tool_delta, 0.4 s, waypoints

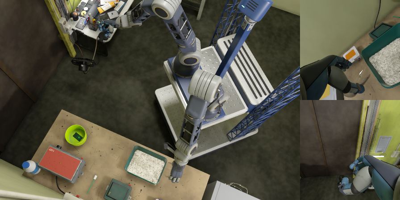R -231 1271 915, -55 71 -44, -62 0 78, 19, tips 14 18 91, 14 62 92, 5 37 62, -8 34 55. L 142 1366 187, -6 99 11, 20 -9 97, 62, tips 13 -3 105, 17 -77 106, 3 -77 105, -11 -77 102. Camera 1545, 2 93 38, 100 -2 0

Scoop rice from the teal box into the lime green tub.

R500500500t500500500i500500500m500500500r500500500 L526508498495470503485t501457490i500526498m500514498r501508500
